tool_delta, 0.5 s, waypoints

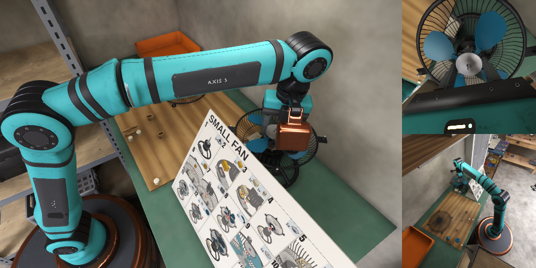R 193 468 424, -6 100 -1, 98 5 -21, 56. Base. Camera 637, -3 74 67, 100 5 0

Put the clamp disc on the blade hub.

R498505504501501500491 B500500501
